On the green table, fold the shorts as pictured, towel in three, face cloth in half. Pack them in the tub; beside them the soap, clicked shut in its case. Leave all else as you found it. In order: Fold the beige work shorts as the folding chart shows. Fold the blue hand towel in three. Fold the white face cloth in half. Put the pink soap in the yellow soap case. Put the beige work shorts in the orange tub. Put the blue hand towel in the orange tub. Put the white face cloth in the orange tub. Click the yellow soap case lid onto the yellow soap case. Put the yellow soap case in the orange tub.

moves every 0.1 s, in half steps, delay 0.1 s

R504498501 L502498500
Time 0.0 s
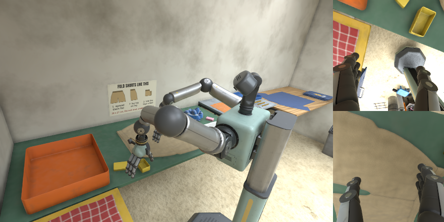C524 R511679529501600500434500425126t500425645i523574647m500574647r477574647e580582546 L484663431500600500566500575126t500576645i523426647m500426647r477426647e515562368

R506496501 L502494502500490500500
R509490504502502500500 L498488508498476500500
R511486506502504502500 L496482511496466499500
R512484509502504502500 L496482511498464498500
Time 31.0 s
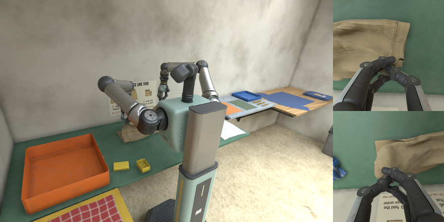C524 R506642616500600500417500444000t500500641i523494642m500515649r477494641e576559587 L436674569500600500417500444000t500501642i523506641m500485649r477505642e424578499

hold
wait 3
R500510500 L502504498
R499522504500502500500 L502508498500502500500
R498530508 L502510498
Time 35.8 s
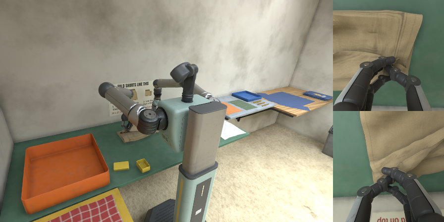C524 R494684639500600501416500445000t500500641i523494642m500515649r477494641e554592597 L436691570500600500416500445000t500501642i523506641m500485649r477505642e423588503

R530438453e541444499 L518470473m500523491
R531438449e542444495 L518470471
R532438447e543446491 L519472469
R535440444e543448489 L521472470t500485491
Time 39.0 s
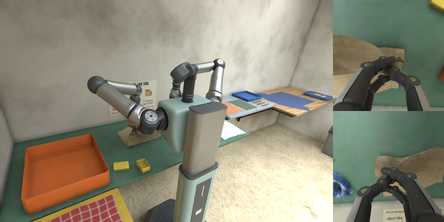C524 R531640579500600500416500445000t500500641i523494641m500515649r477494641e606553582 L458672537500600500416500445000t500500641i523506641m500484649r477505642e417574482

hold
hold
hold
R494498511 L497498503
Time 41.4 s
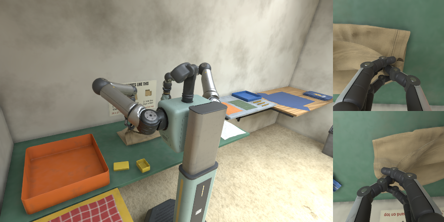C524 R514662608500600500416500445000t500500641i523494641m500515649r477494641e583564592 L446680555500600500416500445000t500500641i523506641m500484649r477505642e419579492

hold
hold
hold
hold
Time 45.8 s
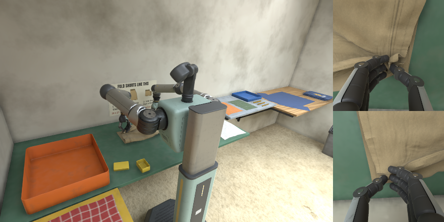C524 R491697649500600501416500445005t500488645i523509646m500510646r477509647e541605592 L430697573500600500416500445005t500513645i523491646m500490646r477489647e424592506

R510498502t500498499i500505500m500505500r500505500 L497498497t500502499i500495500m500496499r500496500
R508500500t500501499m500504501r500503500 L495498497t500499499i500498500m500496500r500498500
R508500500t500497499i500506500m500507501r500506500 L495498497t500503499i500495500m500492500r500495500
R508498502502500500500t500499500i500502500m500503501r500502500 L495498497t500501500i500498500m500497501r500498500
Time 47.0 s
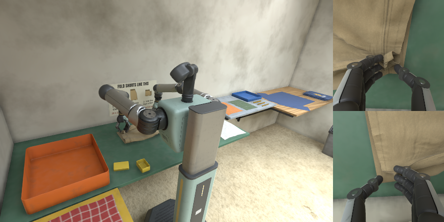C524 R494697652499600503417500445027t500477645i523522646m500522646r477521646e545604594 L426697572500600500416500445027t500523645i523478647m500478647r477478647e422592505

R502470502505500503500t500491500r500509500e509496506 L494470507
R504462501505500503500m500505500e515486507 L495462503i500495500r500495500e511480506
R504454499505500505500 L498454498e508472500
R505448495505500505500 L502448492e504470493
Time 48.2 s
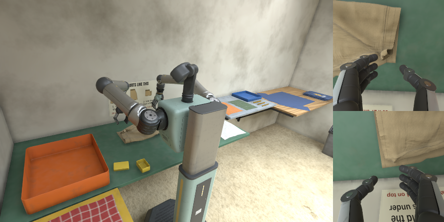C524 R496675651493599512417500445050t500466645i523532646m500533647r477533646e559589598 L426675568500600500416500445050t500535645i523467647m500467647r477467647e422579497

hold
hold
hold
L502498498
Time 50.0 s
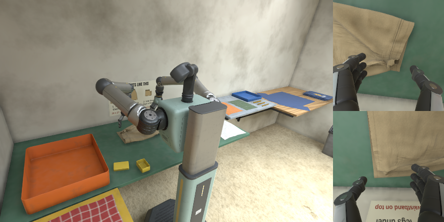C524 R495679637494600507423500436105t500439645i523561647m500561647r477561647e564588599 L437679566500600500424500435105t500561646i523439647m500439647r477439647e422581498

R498520471497492497500 L524518495500492500500
R498520473498492498500 L522522494500492500500t500502500e505510513
R499522475498494498500 L519522496500492500500
R501526478498494500500 L517522496500494500500
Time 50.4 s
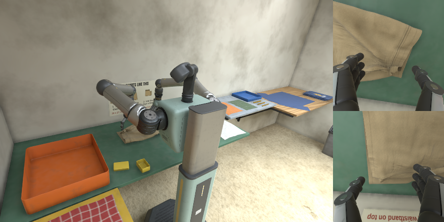C524 R494683631496600505426500432112t500435645i523564647m500564647r477564647e563590599 L442683565500600500429500430111t500565645i523436647m500436647r477436646e422583499

R500528480498494500500 L515524497500494500500
R499528484498494500500 L513528497500494500500
R499528487 L511528498502494500500
R501528488500496498500 L509526498
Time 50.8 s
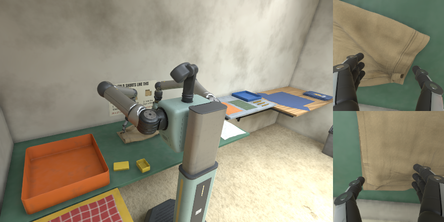C524 R494690627496600503430500429112t500434645i523564647m500564647r477564647e563593600 L445689565500600500432500427112t500566645i523436647m500436647r477436646e422586501

R500528490500496498500 L509524498500496500500
R500526492498496500500e486510497 L507524497
R501524494e486508497 L504524499500496500500
R501520496500498500500e490516500 L502520498
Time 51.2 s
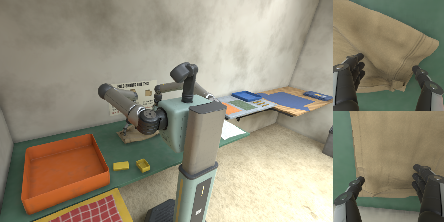C524 R494696626497600502431500427112t500434645i523564647m500564647r477564647e561596600 L446695565500600500434500425112t500566645i523436647m500436647r477436646e422590503

R500518498e490518500 L502518498
R497510503 L497510505
R494502511 L491502512
R490498516502500500500 L488498518
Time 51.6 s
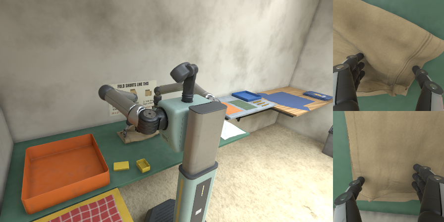C524 R493699627497600503432500427112t500434645i523564647m500564647r477564647e560598600 L445698566500600500435500424112t500566645i523436647m500436647r477436646e422592504

R490500518 L486500519
R488500520502500502500 L483500523
R487498524 L482500527
R484498525502502502500 L482500529
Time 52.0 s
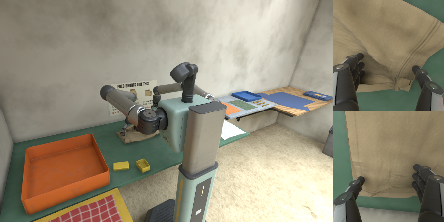C524 R490700631496600503432500427112t500434645i523564647m500564647r477564647e557599599 L442698571500600500435500424112t500566645i523436647m500436647r477436646e424593507

R482498525503502503500 L480500528e518506522
R482498527 L477498530e520504523
R484498527502502502500 L477498532e521506525
R484500527502502502500 L477500530
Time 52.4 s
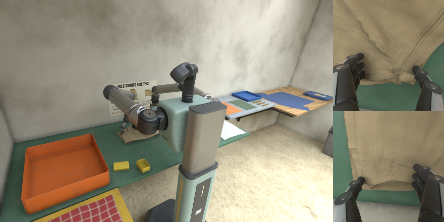C524 R486699638495600505431500428112t500434645i523564647m500564647r477564647e551601597 L437699578500600500435500424112t500566645i523436647m500436647r477436646e427594511

R484500527503500503500 L479500530
R484500525 L480498528
R487500524502502500500 L480500526
R488500520 L482500525
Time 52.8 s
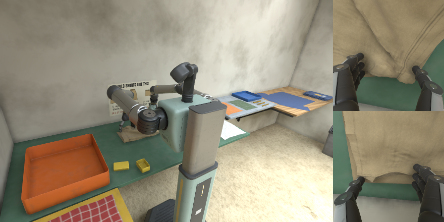C524 R482700644494600506431500428112t500434645i523564647m500564647r477564647e544605593 L432699585500600500435500424112t500566645i523436647m500436647r477436646e431596515

R490498518503502503500 L485500521
R493498515 L488498518
R496498511 L491498514
R497498503
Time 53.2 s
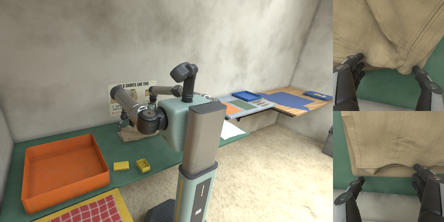C524 R479700649493599507430500429112t500434645i523564647m500564647r477564647e537609589 L429699590500600500434500424112t500566645i523436647m500436647r477436646e435598519

hold
R503496495 L500498498
hold
R505498495
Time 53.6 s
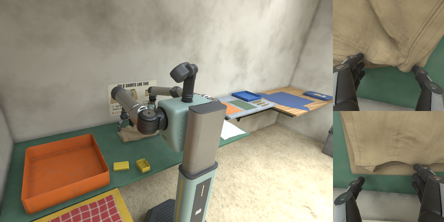C524 R479700649493599507430500429112t500434645i523564647m500564647r477564647e534612587 L428699591500600500434500424112t500566645i523436647m500436647r477436646e436599520

hold
hold
R506498493
R508498491
hold
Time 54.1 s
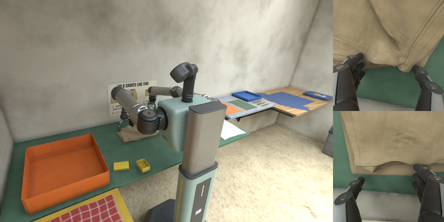C524 R479700649493599507430500429112t500434645i523564647m500564647r477564647e534611587 L428699591500600500434500425112t500566645i523436647m500436647r477436646e436599520

hold
hold
R505488495 L501486496
R506476493502502502500 L501474494
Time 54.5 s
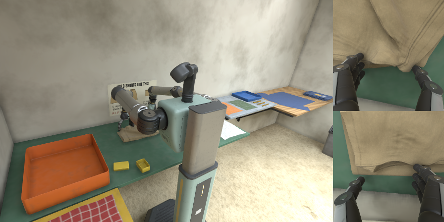C524 R479700649493599507430500429112t500434645i523564647m500564647r477564647e535611587 L428699590500600500434500425112t500566645i523436647m500436647r477436646e436599520

R507464487503504503500 L500464490500504500500
R512458482502504502500 L499458484500506500500
R516452473500506500500 L502452472500506500500
R518448463500506500500 L502450462500508500500e482458470
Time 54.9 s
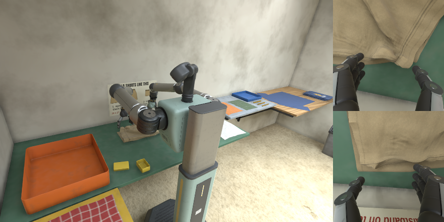C524 R481691646492599509427500431112t500434645i523564647m500564647r477564647e544601593 L428690587500600500432500427112t500566645i523436647m500436647r477436646e433592516

R521446451498506500500 L503448449500510500500
R527444442497506497500 L507448440500512500500
R528446436497508497500e541460511 L508450434498512500500
R528452436497508497500e534454503 L506454434498512500500
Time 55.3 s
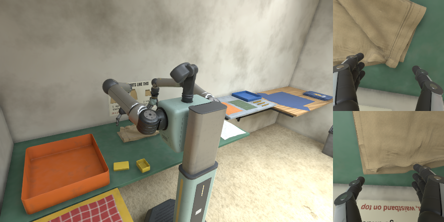C524 R485681636493599508425500434112t500434645i523564647m500564647r477564647e553594596 L429680577500600501427500432112t500566645i523436647m500436647r477436646e428584508

R527460442495506497500e525456497 L505462438500510500500
R523468450495504497500e518460494 L505470446500510498500
R515480468 L505482468
L503494488498502500500
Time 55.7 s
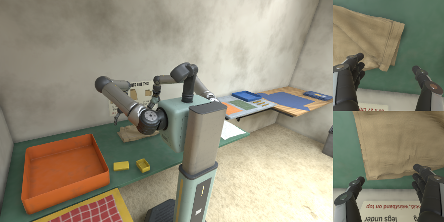C524 R490673625495600506422500438112t500434645i523564647m500564647r477564647e561583597 L430673565500600501422501438112t500566645i523436647m500436647r477436646e422577495

L502498500
hold
L502498498
hold
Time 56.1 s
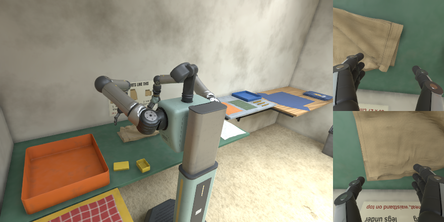C524 R490673625495600506422500438112t500434645i523564647m500564647r477564647e562582597 L430673565500600500421500438112t500566645i523436647m500436647r477436646e422576494

hold
R498498500
hold
hold
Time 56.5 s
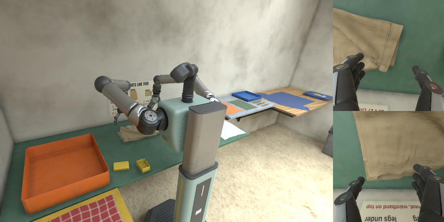C524 R489672625495600506422500438112t500434645i523564647m500564647r477564647e562582597 L430673565500600500421500438112t500566645i523436647m500436647r477436646e422576494

hold
hold
R504498499500502500500 L502498498
R506498499 L503498503 B500500502
R510498500 L507498506500502500500 B500500504
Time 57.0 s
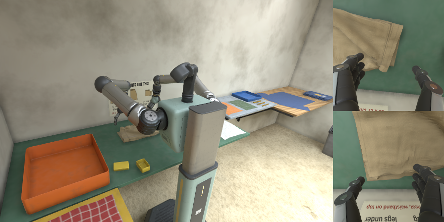C524 R490673625495600506421500438112t500434645i523564647m500564647r477564647e561583597 L430673565500600500422500438112t500566645i523436647m500436647r477436646e422576494

R514498503500502500500 L509498508 B500499506
R517498506500504500500 L512498513500504500500 B499499508
R523498507500504500500 L513498515 B499499510
R525498507500504500500 L515498517500504500500 B499499512
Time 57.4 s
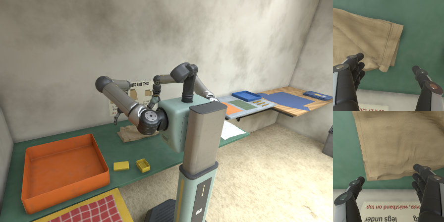C524 R490673625495600505421500438112t500434645i523564647m500564647r477564647e562583598 L430673565500600500421500438112t500566645i523436647m500436647r477436646e423577495

R527498508500506500500 L516500520500506500500 B500498514
R530498511500506500500 L518500522500508500500 B500498515
R534498513500506500500 L521500525502506500500 B499498516
R538498512500508500500 L523498527502506500500 B499498518
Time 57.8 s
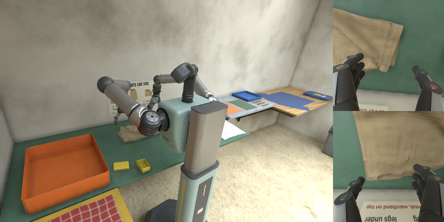C524 R490672625495600505422500438112t500434645i523564647m500564647r477564647e562583600 L430673565500600500421500438112t500566645i523436647m500436647r477436646e425577494

R541498511500508500500 L523498527500508500500 B499498520
R542498513500508500500 L524496532500508500500 B499498521
R544500516500510500500 L525500534500510500500 B499498522
R544498516500510500500 L527500535500510500500 B499498522
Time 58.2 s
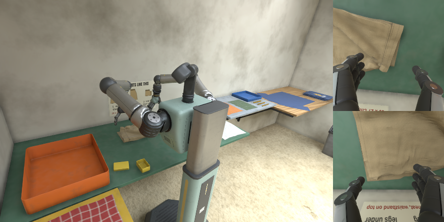C524 R490673625495600505421500438112t500434645i523564647m500564647r477564647e563583603 L430672565500600500422500438112t500566645i523436647m500436647r477436646e429578494

R546498516500510500500e529496506 L527498535500508500500e530500539 B499498523
R548498514500508498500 L527498535500508500500 B499497523
R548496514500508500500 L527498535502510500500 B499497524
R548498516500510500500 L527500535502510500500 B499497524
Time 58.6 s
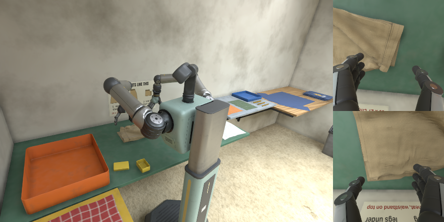C524 R490672625496600505422500438112t500434645i523564647m500564647r477564647e564582606 L430673565500600500421500438112t500566645i523436647m500436647r477436646e434578494

R546498516500510500500 L527498536500510500500 B499498524
R546498516500510500500 L527498536500510500500 B499498524
R546498514500510498500 L525498534500510500500 B499498523
R544498514500510498500 L526498532502510500500 B499497523
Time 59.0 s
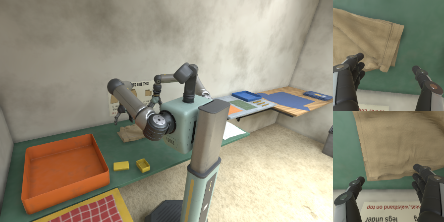C524 R490673625495600505421500438112t500434645i523564647m500564647r477564647e564583610 L430673565500600500421500438112t500566645i523436647m500436647r477436646e440579493

R542498513502508500500 L526500532502508500500 B499497522
R542498513502508500500 L524500530500508500500 B499498521
R540498513500508500500 L523498527500508500500 B499498520
R536498512500508500500 L521498527500508500500 B499498519
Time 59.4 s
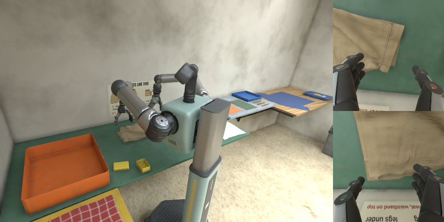C524 R490673625495600506421500438112t500434645i523564647m500564647r477564647e565584613 L430673565500600500421500438112t500566645i523436647m500436647r477436646e445580493

R533498509500508500500 L519498525500506500500 B500498518
R531498509500506500500e518500502 L520498523502506500500 B500498516
R529498508500506500500e516500501 L516500520502506500500 B499498514
R525496507500504500500e516500501 L515500517500506500500 B499499512
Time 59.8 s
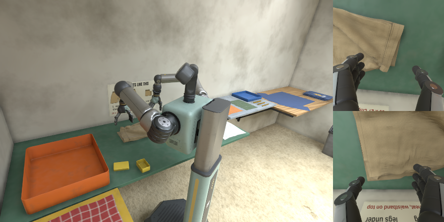C524 R490673625495600506421500438112t500434645i523564647m500564647r477564647e565585615 L430673565500600500421500438112t500566645i523436647m500436647r477436646e449582494

R523496505500504500500 L516498514 B500499511
R516496503500504500500 L510498510500502500500 B500499509
R512500503 L507500508500502500500 B500499508
R510500502500502500500 L505498503500502500500 B500500506
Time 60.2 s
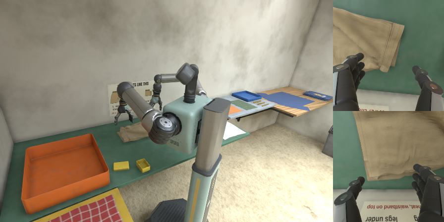C524 R490672625495600505421500438112t500434645i523564647m500564647r477564647e565585616 L430673566500600500422500438112t500566645i523436647m500436647r477436646e453583495

R508498500 L504498499
R505496497 L502498498
hold
L503498497
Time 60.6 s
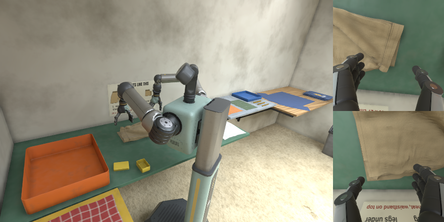C524 R490672625495600505422500438112t500434645i523564647m500564647r477564647e565586617 L430673565500600500422500438112t500566645i523436647m500436647r477436646e454583495

hold
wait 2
Lt500502500i500492498m500498499r500493499
Lt500505501i500479494m500495500r500479494
Lt500506501i500474491m500492500r500472490
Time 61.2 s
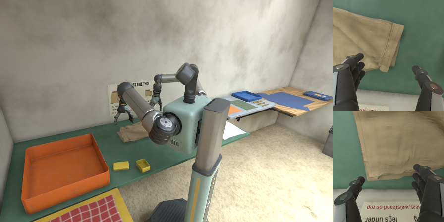C524 R490673625495600505421500438112t500434645i523564647m500564647r477564647e565586616 L430673565500600500422500438113t500566645i523435647m500436647r477435646e454583495

Lt500507500i500474488m500492500r500474488
Lt500506500i500482489r500482490
Lt500504499i500489492
Li500492494r500493494
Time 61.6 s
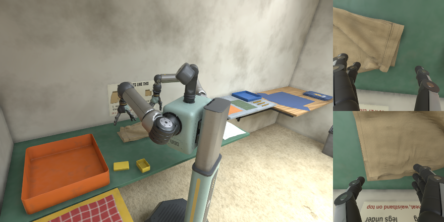C524 R490673625495600505421500438112t500434645i523564647m500564647r477564647e565586616 L430673565500600500422500438126t500574645i523406636m500427647r477405635e454583495

Li500495496
hold
Rt500498500i500508499m500502500r500508498 Li500499499r500496496
Rt500495500i500519495m500505500r500521494 Lr500496496
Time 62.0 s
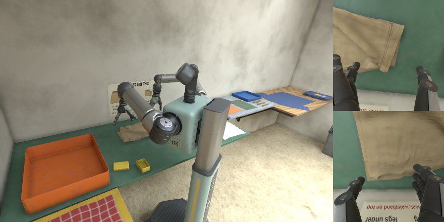C524 R490673625495600505421500438112t500434645i523564647m500564647r477564647e565586616 L430673565500600500422500438126t500576645i523398630m500426647r477402633e454583495

Rt500494501i500530488m500508500r500527490
Rt500495501i500529486m500508500r500526488
Rt500494500i500521487r500518489
Rt500496499i500511491r500510493 Lr500496496
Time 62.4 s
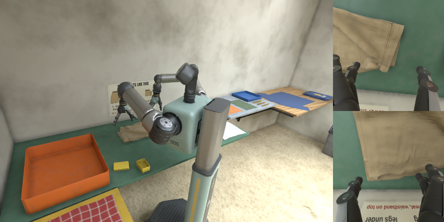C524 R490673625495600505421500438126t500428646i523591638m500572647r477589639e565586616 L430673565500600500422500438126t500576645i523397629m500426647r477402633e454583495

Rr500507494
Ri500504496r500505496
Rt500502500i500504496m500498500 L505498497t500497500m500502500
R497500497t500505500m500494500 L513500495502502500500t500494500m500505500
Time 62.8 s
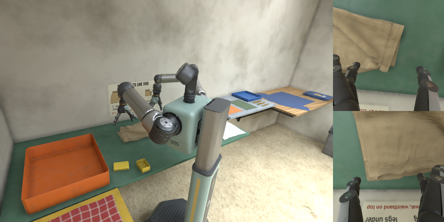C524 R490673625495600505421500438126t500425645i523598633m500574647r477601630e565586616 L430673565500600500422500438126t500576645i523397629m500426647r477402633e454583495

R490500498t500509500m500491500 L524500493503502503500t500491500m500508500
R486500497502498500500t500510500m500490500 L530500492503502503500t500490500m500510500
R485500495t500510499m500490499 L534498495503502503500t500489500m500511500
R484502497502498500500t500509499m500490499 L538500496503500503500t500491500m500511500
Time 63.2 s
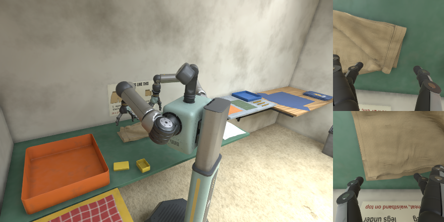C524 R488673625495600506422500438115t500433645i523598633m500565647r477602629e563586616 L434673565499600501421500439115t500567645i523397629m500435647r477402633e452582492

R484504499502498502500t500507500m500490500 L540502494503500503500t500493500m500511500
R482504498502496502500t500506500m500489500 L542502495505502503500t500494500m500511500
R482504496t500506500m500489500 L544502495t500494500m500511500
R482504496504498501500t500507500m500488500 L546504496503502503500t500493500m500511500
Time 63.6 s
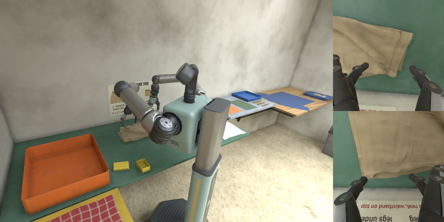C524 R484674625494600506423500436094t500441645i523598633m500553647r477602629e560586616 L443674565496600504420500439093t500558645i523397629m500448647r477402633e450580489

R480506498503498503500t500508500m500488500 L547506498505502503500t500492500m500511500
R480508498502496502500t500508500m500488500 L549506498505502503500t500492500m500511500
R480508498502496502500t500509500m500488500 L549506498505502503500t500491500m500512500
R480508498502496502500t500509500m500495500 L551508499505502503500t500491500m500505500
